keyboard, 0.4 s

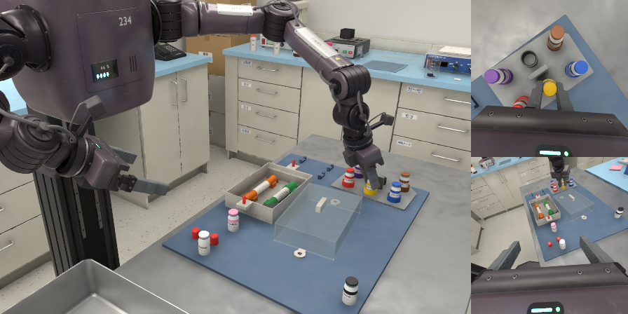R -162 348 671, 63 51 58, 62 11 -78, 110. L 355 525 963, 39 92 8, 22 -1 -97, 23. Base. Camera 1420, 0 43 90, 100 0 0

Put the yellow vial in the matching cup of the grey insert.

L> r3 z15
